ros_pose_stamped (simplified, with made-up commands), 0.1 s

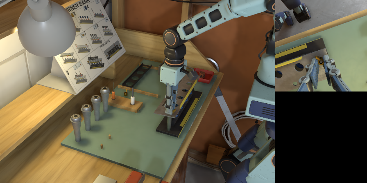R 355 206 127, 0 0 -100, 8 100 0, 14. Base. Camera 55 1199 835, 34 -78 -53, -91 -41 2
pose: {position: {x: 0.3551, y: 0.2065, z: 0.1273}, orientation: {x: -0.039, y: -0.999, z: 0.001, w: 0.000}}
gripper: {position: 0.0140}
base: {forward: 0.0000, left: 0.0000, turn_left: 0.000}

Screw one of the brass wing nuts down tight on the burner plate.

pose: {position: {x: 0.3553, y: 0.2062, z: 0.1283}, orientation: {x: -0.039, y: -0.999, z: 0.001, w: 0.000}}
gripper: {position: 0.0482}
base: {forward: -0.0001, left: 0.0001, turn_left: 0.000}
